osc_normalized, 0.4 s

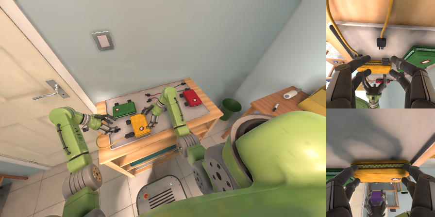R 522 -73 54, -2 64 -77, -100 -3 0, 102, tips 19 -59 147, 18 59 147, -18 59 146, -18 -59 146. L 543 142 85, 3 -60 -80, 100 5 0, 45, tips 19 31 146, 18 -30 146, -18 -30 147, -18 30 147. Base. Head -22 52. Camera 104 -27 701, 57 -23 -79, -37 -93 0

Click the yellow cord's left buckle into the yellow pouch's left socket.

[0.000, 0.000, 0.000, 0.000, 0.000, 0.000, -0.63, 0.000, 0.000, 0.000, 0.000, 0.000, 0.000, 0.000, 0.000, 0.000, 0.000, 0.000, 0.000, 0.005, -0.006, -0.117, 0.000, 0.000, 0.000, 0.29, 0.000, 0.000, 0.000, 0.000, 0.000, 0.000, 0.000, 0.000, 0.000, 0.000, 0.000, 0.000, 0.000, 0.000, 0.000, 0.000, 0.000]
